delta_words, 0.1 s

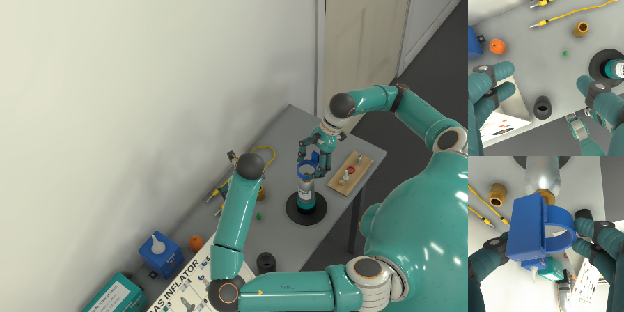R 75 1401 995, -43 87 -25, 49 0 -87, 54, tips 0 -37 145, 12 35 146, -12 34 146. L -121 1313 870, -18 92 34, 89 0 46, 62, tips 0 40 146, 12 -39 147, -12 -39 147. Base. Camera 1637, -9 80 60, 99 11 0

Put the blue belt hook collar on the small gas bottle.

R left 1 down 10 away 1 tipaway 0 close 15t500507499i500495499m500494499 L right 0 open 1t500500500i500499500m500500500
